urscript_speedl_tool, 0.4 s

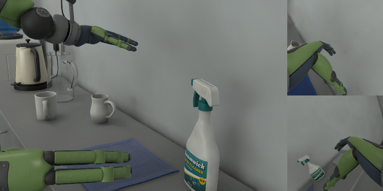R -83 228 411, 51 37 78, 86 -25 -45, 118, tips 15 -28 141, 23 110 144, 6 110 144. L -34 135 900, 95 30 -8, -5 -11 -99, 118, tips 15 27 141, 23 -110 144, 6 -110 144. Camera 457, 0 29 96, 100 -1 0

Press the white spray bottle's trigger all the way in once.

speedl(in_tool([0.000, 0.001, 0.001, 0.00, 0.00, 0.00]), a=5) # right
rq_move(0) # right
set_thumb([0.000, 0.000, 0.000]) # right
set_index([0.000, 0.000, 0.000]) # right
set_middle([0.000, 0.000, 0.000]) # right
speedl(in_tool([-0.018, 0.139, 0.121, 0.29, -0.03, -0.23]), a=5) # left
rq_move(0) # left
set_thumb([0.000, 0.000, 0.000]) # left
set_index([0.000, 0.000, 0.000]) # left
set_middle([0.000, 0.000, 0.000]) # left
